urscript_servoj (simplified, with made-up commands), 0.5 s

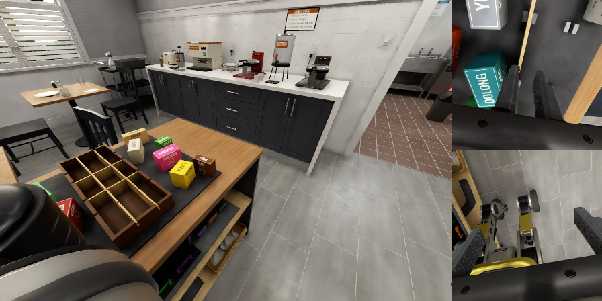R joints 118 55 -88 131 -61 98 -102, 291 -179 266, 0 0 -100, 0 -100 0, 110. L joints 87 123 -97 32 99 -87 87, -125 768 118, 0 0 -100, 2 100 0, 19. Torso joints 443. Base. Head 35 35. Camera 112 51 473, 66 47 -58, 58 -81 0
right: servoj([2.0581, 0.9547, -1.5363, 2.2798, -1.0714, 1.7057, -1.7757])
right: rq_move(0)
left: servoj([1.5238, 2.1529, -1.6872, 0.5551, 1.7204, -1.5136, 1.5180])
left: rq_move(211)
set_torso([0.443])
set_base([0.000, 0.000, 0.0000])
set_head([0.6181, 0.6191])

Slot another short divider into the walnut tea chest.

right: servoj([2.0579, 0.9537, -1.5366, 2.2791, -1.0716, 1.7058, -1.7758])
left: servoj([1.6347, 2.2009, -1.7945, 0.6678, 1.6829, -1.4355, 1.5944])
left: rq_move(210)
